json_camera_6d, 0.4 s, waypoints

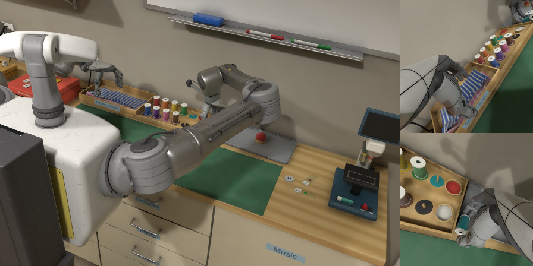R 29 -24 1477, -27 91 32, 56 -12 82, 56, tips 13 15 134, 24 87 135, 7 87 135, -11 87 131. L -375 -185 1530, 4 77 63, -78 42 -46, 77, tips 11 -4 134, 25 -97 135, 6 -98 135, -12 -98 131. Base. Camera 851, 7 -82 -56
{"right": {"position": [0.029, -0.024, 1.477], "rotation": [-0.783, -0.396, 0.480, 0.562, -0.119, 0.819], "gripper": 0.056, "thumb": [0.013, 0.015, 0.134], "index": [0.024, 0.087, 0.135], "middle": [0.007, 0.087, 0.135], "ring": [-0.011, 0.087, 0.131]}, "left": {"position": [-0.375, -0.185, 1.530], "rotation": [0.618, 0.478, -0.624, -0.785, 0.416, -0.459], "gripper": 0.077, "thumb": [0.011, -0.004, 0.134], "index": [0.025, -0.097, 0.135], "middle": [0.006, -0.098, 0.135], "ring": [-0.012, -0.098, 0.131]}, "base": [0.000, 0.000, 0.000]}

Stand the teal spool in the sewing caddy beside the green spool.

{"right": {"position": [0.026, -0.015, 1.479], "rotation": [-0.783, -0.397, 0.480, 0.562, -0.118, 0.819], "gripper": 0.057, "thumb": [0.013, 0.015, 0.134], "index": [0.024, 0.087, 0.135], "middle": [0.007, 0.087, 0.135], "ring": [-0.011, 0.087, 0.131]}, "left": {"position": [-0.375, -0.185, 1.530], "rotation": [0.618, 0.478, -0.624, -0.785, 0.416, -0.459], "gripper": 0.077, "thumb": [0.011, -0.005, 0.133], "index": [0.025, -0.097, 0.135], "middle": [0.006, -0.098, 0.135], "ring": [-0.011, -0.098, 0.131]}, "base": [0.000, 0.000, 0.000]}
